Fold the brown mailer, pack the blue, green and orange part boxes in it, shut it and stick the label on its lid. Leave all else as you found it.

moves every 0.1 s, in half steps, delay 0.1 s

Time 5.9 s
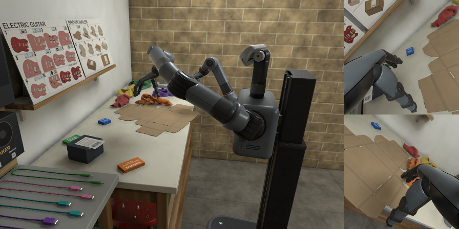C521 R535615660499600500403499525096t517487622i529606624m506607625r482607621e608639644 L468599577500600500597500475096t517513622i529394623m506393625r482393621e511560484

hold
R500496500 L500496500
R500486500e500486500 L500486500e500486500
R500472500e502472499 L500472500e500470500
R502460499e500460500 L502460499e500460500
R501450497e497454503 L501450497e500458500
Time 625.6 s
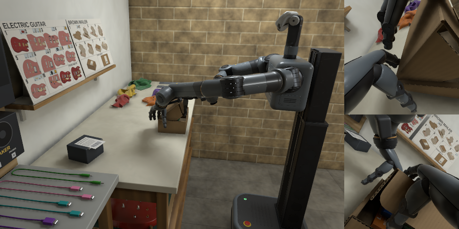C521 R504623590455590502411455506096t517483619i529609621m506610622r482610619e590586668 L485640579504600506546504411096t517513622i528403626m506393624r482393621e563567506

Ri498485504m500485502r501485503 Li500504501
Ri498485502m500485500r501485502
Ri499485501m500487500r501485501
Ri499488500m500488500r501486500 Li500503501
Ri499491499m500489500r501490499
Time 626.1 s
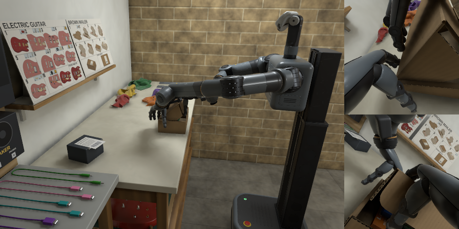C521 R504623591455590502411455506086t517482619i527583626m506586624r484584623e590586668 L485640579504600506546504411096t517513622i528404626m506393624r482393621e563567506

Ri499494499m500491500r501493498 Li500501500
Ri500495499 Li500501500
Ri499494499 Li500500499
Ri499492500m500496501 Li500499500
Ri499491499m500495501 Li500499500
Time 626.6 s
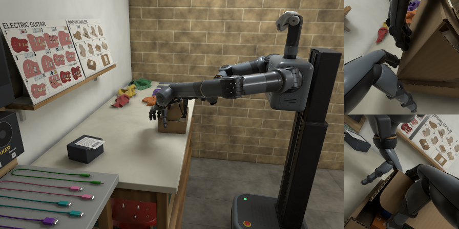C521 R504623591455589502411455506079t517482619i526578625m506578624r485577621e590586668 L486640579504600506546504411096t517513622i528403625m506393624r482393621e563567506

Ri499490499m500494501
Ri499490499 Li500502500
Rm500496499
Li500497499
Li501493499
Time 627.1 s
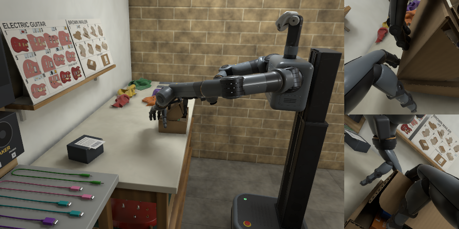C521 R503623591455589502411455506076t516482619i526575625m506575625r485577621e590586668 L486640579504600506546504411096t517513622i528403625m506393624r482393621e563567506

Li501492498
Li501494498
R500506500500500494500
R496508501499500485500
R492512501499500479500i500503500m500503500
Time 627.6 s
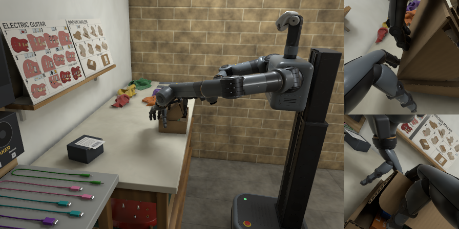C521 R503623591458591502409458506076t516481619i526574625m506575625r485577621e590586668 L486640579504600506546504411096t517513622i529398625m506393624r482393621e563567506

R490518501498500477500i501505500m500505500
R492520503499500475500i501507500m500507500 Li501495498
R496516501500500477500i500503499m500504499 Li501494498
R500516500498500477500i500498499m500499499r500499501
R504518501498500475500i499491500m500493500r500497501 Li501494498
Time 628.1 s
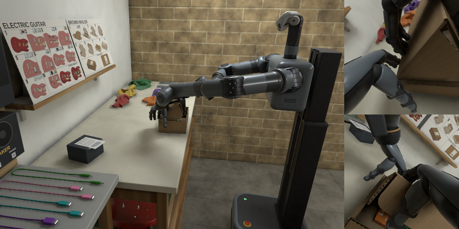C521 R503624591475597501403475506085t517482619i527584624m506584624r484580621e588583666 L486640579504600506546504411096t517513622i529393623m506393624r482393621e563567506

R511522500499500473500 Li500499499
R518526498498500471500r500496500e496492495 Li500501500
R520526497498500475500r501493499e497492497 Li500502501
R516528498r501488498
R512526498499500485500r501485498
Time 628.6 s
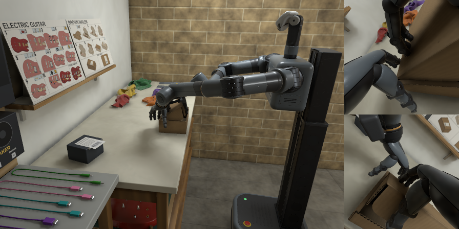C521 R506624590486599500401486506089t517482619i527586625m506588625r484582621e587581665 L486640579504600506546504411096t517513622i529395624m506393624r482393621e563567506

hold
hold
R502528499
R498530501
R496534499
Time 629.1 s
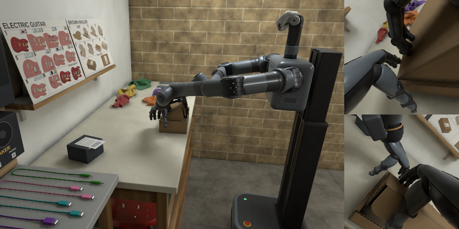C521 R506624590486599501401486506088t517482619i527586625m506588625r484581621e587581665 L486640579503600506546504411096t517513622i529394624m506393624r482393621e563567506

R494538500
R494542500
R494546500
hold
hold
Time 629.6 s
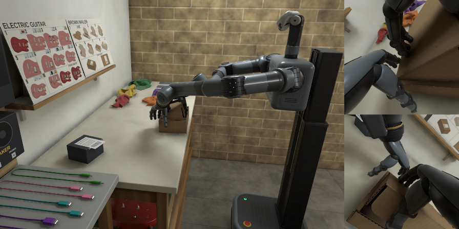C521 R505625590484599501401484506088t517482619i527585625m506588625r484581621e587582665 L486639579503600506546504411096t517513622i529393623m506393624r482393621e563567506

R498542501496502484500
R498540501498502488500
R497536499499500492500
R496532499497500492500
R496528499497500492500
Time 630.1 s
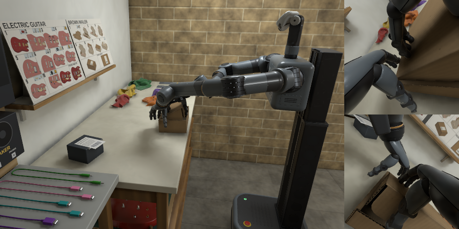C521 R505626590479598501402479506088t518482619i527585625m506587625r484581621e588583666 L486639579503600506546504412096t517513622i529393623m506393624r482393621e563567506

R496526499498500494500
R496524499
hold
Li500502501
hold
R497522499499502492500
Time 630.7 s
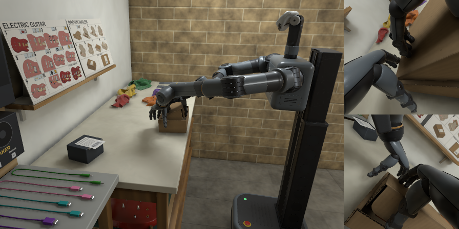C521 R505626590477597501403477505086t517482619i527584625m506586625r485579621e588584666 L486639579503600506547504412096t517513622i529393623m506393624r482393621e563567506

R497522499499502498500
R497518499499500503500
R496516501498500507500 Li500502501
R498512501499502509500
R504512501m500496500r501494499
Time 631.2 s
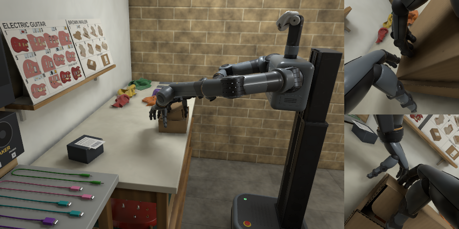C521 R505626590469595501405469505082t517481619i526579625m506580625r485574621e589586667 L486639579504600506546504411096t517513622i529393623m506393624r482393621e563567506

R511510500499500498500m500497500r500496499
R515510501i500495500m500496500e503500508
R519508500t499503501i499494500e500494506
R522508501i499493499e502500506 L499498503i500498499
R521506499
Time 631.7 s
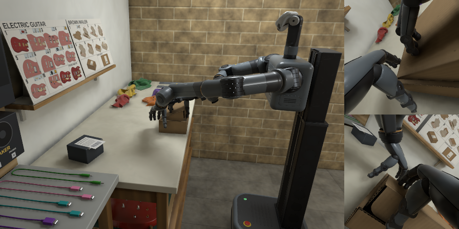C521 R508627590467594501406467505081t517482619i526578625m506580626r485574621e590586669 L486640579504600506546504411096t517513622i529396624m506393624r482393621e563567506

R514506497 L500500500
hold
hold
R508498499500500506500 L495494493501496502500
R515490499500500513500 L493488487503492501500
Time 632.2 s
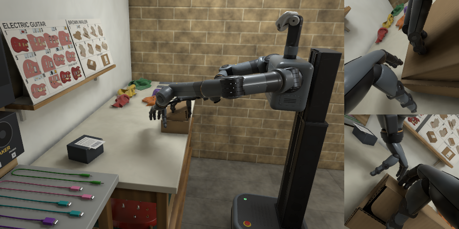C521 R510626590466594501406466506079t516482619i526577625m506579625r485573620e591586670 L485640579504600506546504411096t517513622i529398625m506393624r482393621e563567506

R527484499499500504500m500497500 L495484485504490501500e505484485
R533478497500500494500i500498500m500497500 L495484487505492502500
R525470499499500479500i500498500 L495484487503492503500
R517462505499500468500 L499484485503492503500
R514466514500494464500 L501482485505492502500
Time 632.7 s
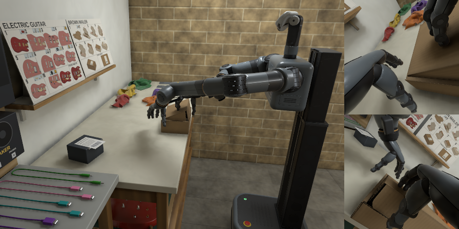C521 R517620590471596501404471506072t516484620i526572624m506574625r485570620e591583672 L484635576501600510553508416096t517513622i529398625m506393624r482393621e565563501

R517476524502490463500e500464519 L503482484505492502500
R519478529500490464500e504466522 L503480486504492505500
R518482532500490464500 L503480486504492505500
R518498527501490468500 L503480486505492502500
R518516521501490474500 L503482486505494502500
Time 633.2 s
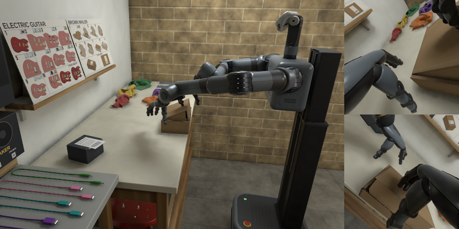C521 R523614597505600500400505497072t516484620i526571624m506573625r485570620e592576676 L484630571496599514560514421096t517513622i529398625m506393624r482393621e569559495

R511536513500494483500 L501482485503494503500
R506552504 L503480486503492503500
R504552501 L503480486505492502500
R504544501 L503482486505492502500e514482485
R502542499 L503482486505492502500e512478487
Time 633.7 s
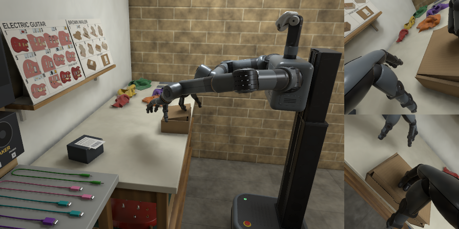C521 R526625599515599500401515493071t516484620i526571624m506573625r485570620e593581677 L485625567492598518565519426096t517513622i529398625m506393624r482393621e573555490

R500538500 L504482488503494503500e512484487
R502526499 L502490493
R500510500 L501498497503498501500
R492508501 L497500499
R484508502
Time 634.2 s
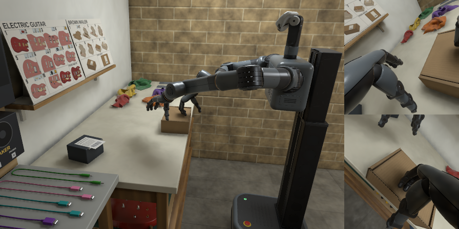C521 R526630599514599500401514493070t516484620i526570624m506571624r485570620e593583677 L486621565489597520567522429096t517513622i529398625m506393624r482393621e575553488

R478508504i500504500m500504501
R476506504
R474506505i501506501
R474506503 L498502501
R475506502e492490490
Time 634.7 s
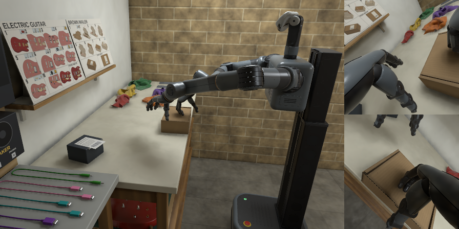C521 R520631599515599500401515493068t516484620i526568623m506569623r485570620e592582674 L485621565489597520567522429096t517513622i529398625m506393624r482393621e575553488

R478508504e496492495
hold
R494508502
hold
hold
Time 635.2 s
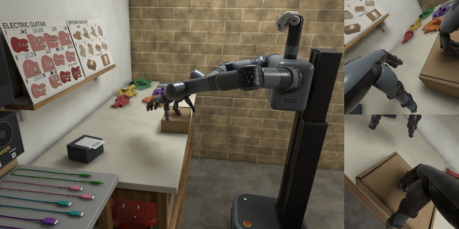C521 R517630599514599500401514493068t516484620i525568623m506569623r485570620e591581673 L485621565489597520567522429096t517513622i529397625m506393624r482393621e575553488

hold
hold
L496502501
hold
L496504501
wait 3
R503496503500508511500
R510486503500514523500
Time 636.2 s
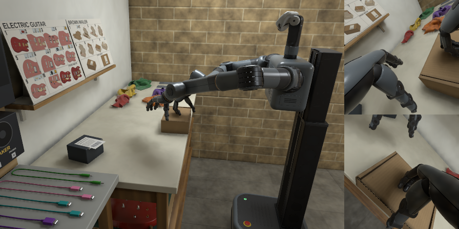C521 R517630599511599500401511495071t516484620i526571624m506572624r485570620e592581674 L485622565489597520567522429096t517513622i529397625m506393624r482393621e574553488

R513484502500514530500i500500501m500501501
R515488501501512532500i500499500
R513498500499506532500
R508506497499502532500
R502510499501502532500
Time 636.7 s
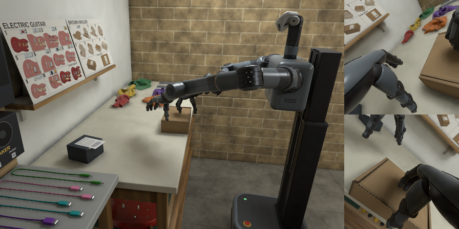C521 R519628600481598500402481504072t516484620i526572624m506573625r485570620e596587679 L485622565489597520567522429096t517513622i529397625m506393624r482393621e574553488

R500512500501500533500
R500512500501500533500e515522507
R496512501501500532500e512518504
R485508501500500519500
R475504502
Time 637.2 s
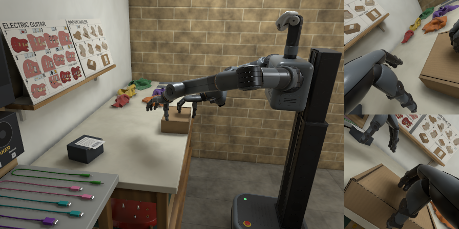C521 R517631600456590501411456504072t516484620i526572624m506573625r485570620e599592680 L485622566489597520567522429096t517513622i529397624m506393624r482393621e574553488

R472502504
R472500504
R472500504
R471500502
R473500501
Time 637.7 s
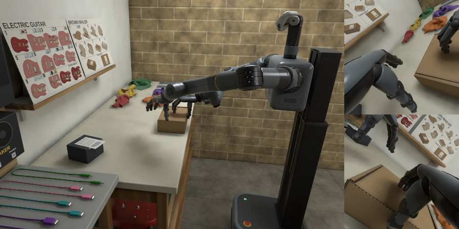C521 R509631601456590501410456504072t516484619i526572624m506573625r485570620e598592678 L485622566489597520567522429096t517513622i529397624m506393624r482393621e574553488

R476498504
R494486502500500494500e492482503
R513470500500500487500
R511458500500500481500
R502458499501500478500
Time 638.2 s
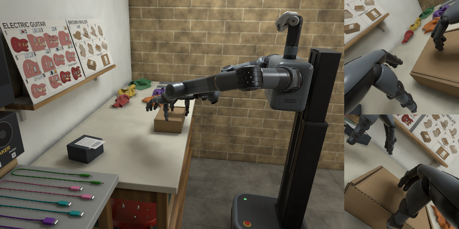C521 R508626601464593501407464505072t516484620i526572624m506573625r485570620e595587678 L485622566489597520567522429096t517513622i529397624m506393624r482393621e574553488

R499472498499498485500
hold
hold
hold
hold
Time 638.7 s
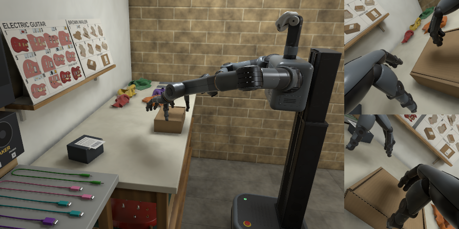C521 R508622601470595500405470504072t516484620i526572624m506573625r485570620e594584678 L485622566489597520567522429096t517513622i529396624m506393624r482393621e574553488

hold
B500500502
B500500510
B500500523
R501500497 L501498497 B500500536
B500500546
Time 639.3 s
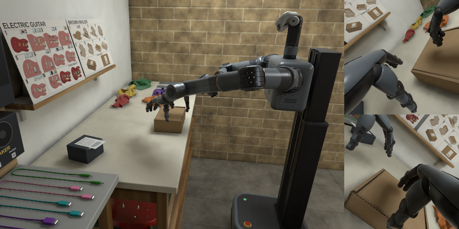C521 R507622595470595498405470500072t516484620i526572624m506573625r485570620e589584673 L486622558488597520570522432096t517513622i529396624m506393624r482393621e580553483

L500500494500500500500 B500500554
R501498497 B500500562
L502500499 B500500568
R501500497 B500500573
R501500497 B500500576
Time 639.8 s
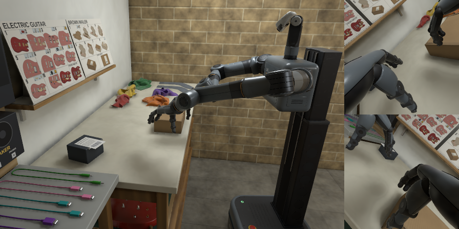C521 R508622558471595492407470478072t516484620i526572624m506573625r485570620e569584652 L496622518484597516584522450096t517513622i529396624m506393624r482393621e606553465

B500500577
B500500576
B500500574
B500500569
B500500563
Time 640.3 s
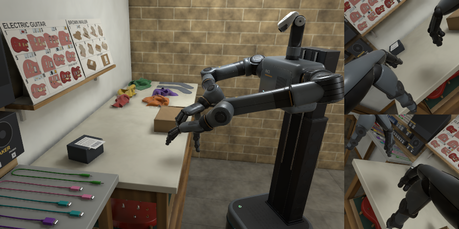C521 R522622514475595484417470452072t516484620i526572624m506573625r485570620e553584622 L521622472480597511595522476096t517513622i529396624m506393624r482393621e642553454

B500500555
B500500546
R499500503 L499498503 B500500536
B500500525
R498500505 L497500503 B500500514
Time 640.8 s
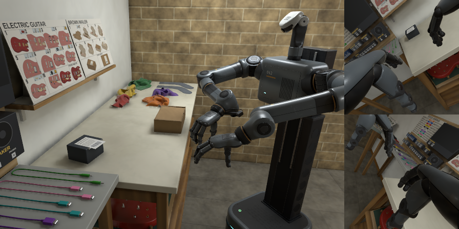C521 R536622489478595480427470438072t516484620i526572624m506573625r485570620e547584603 L544622448478597508597522494096t517513622i529396624m506393624r482393621e663553452

L495500504 B501500501
B505500489
B510500476
R494502502 L496502501 B515499464
B520499453
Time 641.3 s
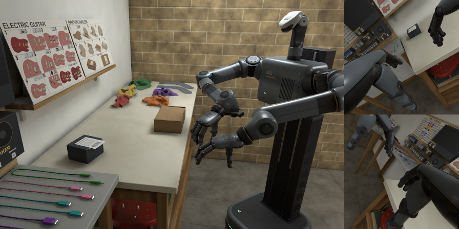C521 R531622492477595480426470440072t516484620i526572624m506573625r485570620e545584608 L537621450478597508597522491096t517513622i529396624m506393624r482393621e652553450

R494502502500502500500 L495502504 B525499444
R497500503 B529498438
L496500501500502500500 B531498431
B532498428
R499500503 B533498426
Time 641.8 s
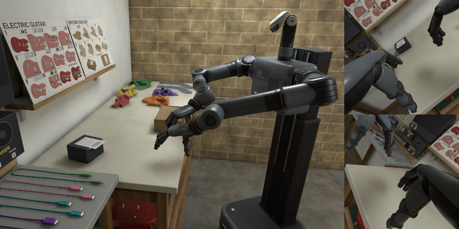C521 R500622520473595487413470460072t516484620i526572624m506573625r485570620e541584630 L495622478481597513592522468096t517513622i529396624m506393624r482393621e605554450

L501498504 B534497425
B533498427
B531498433
L502500499 B528498440
B524498446
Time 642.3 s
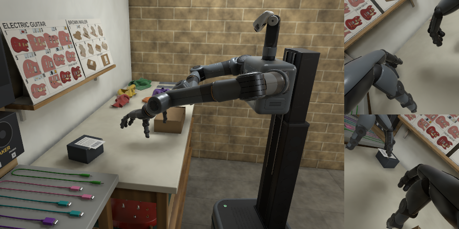C521 R473623560470595494406470486072t516484620i526572624m506573625r485570620e543584654 L457622521486597518579522443096t517513622i529396624m506393624r482393621e556553464

R504498499 L504498499 B520499457
B515499468
R503498497 L502498495 B510499479
R502498495 B505499490
L504496494500498500500
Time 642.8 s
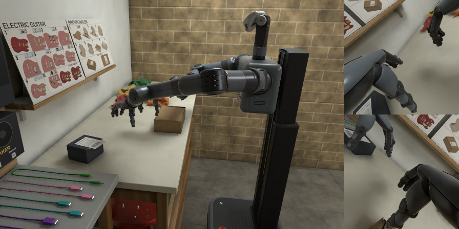C521 R464623582470595498405470498072t516484620i526572624m506573625r485570620e545584664 L443622545488597519571522433096t517513622i529396624m506393624r482393621e537554473

hold
L502498499
R500500500
hold
hold
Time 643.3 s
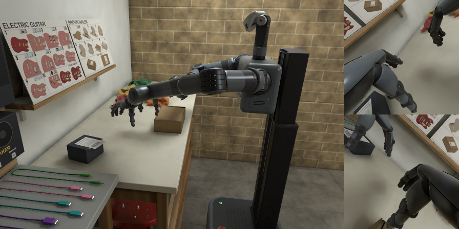C521 R464622581470595498405470498072t516484620i526572624m506573625r485570620e545584663 L443622544488597519572522434096t517513622i529396624m506393624r482393621e538553473

hold
L477482466501498502500t500495501i500501500m500502500r500502500 B500500500
L450466431501496502500t500489502i499507501m500508500r501507500
L441462419501496502500t500485501i499511500m500513500r501512500
L441462419501496502500t500488501i499509499m500513500r501512500
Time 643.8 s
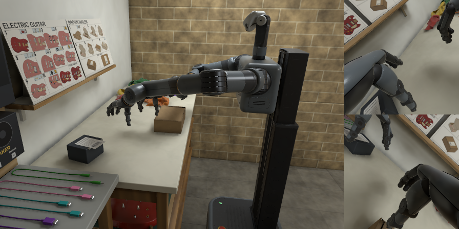C521 R464622581470595498405470498072t516484620i526572624m506573625r485570620e545584663 L436617535487597519573523435090t517507623i528403626m506398624r482398621e538556472

L442460421501496502500m500512500r501512500
L444460420501496502500t500498499i499506499m500512500r501512500e483506523
L449464418499494504500t500499498i499510500m500512500r501512500
L454466414500490506500t499493499i499512500m500512500r501512500
L464472407503484509500t500489500i499512500m500506500r501510500
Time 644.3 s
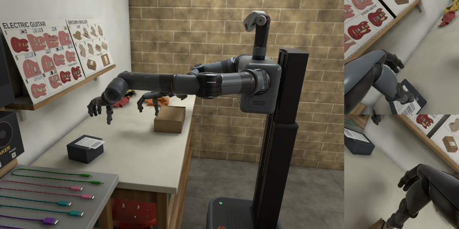C521 R464622581470595498405470498072t516484620i526572624m506573625r485570620e545584663 L421607512483597519575525439062t517496624i527416625m506418624r484417621e533559478

L473474401504480511500t500489500i500505500m500505500r500505500
L482478396503476514500t500499500i500501500m500501500r500503500
L491482403503476514500t500493499i500505499m500504499e520494474
L510494428504476516500t500499500i500502500m500502500
L534510458503476514500t500495500r500501500
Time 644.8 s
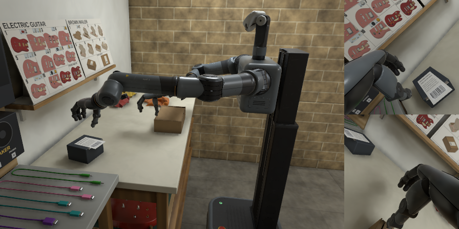C521 R464622581470595498405470498072t516484620i526572624m506573625r485570620e545584663 L415601486468593518582536456043t517485623i526426624m506425624r485425621e539558471

L557530505503482509500t500493499i500503500m500501500
L568538541502490506500t501480496i499511498m500505499
L552532545501496504500t500497500i500501500m500501500
L530518530503498501500t500505501i500496501m500499501
L519514517502498499500t499510502
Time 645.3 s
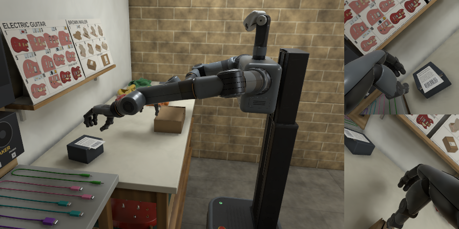C521 R464622581470595498405470498072t516484620i526572624m506573625r485570620e545584663 L428608489459590515584543467027t517473622i526431624m506428624r485425621e553550461

L520514520502500499500e512502492
L523514528i500499500
L523514524
L521512516501498502500
L515508512
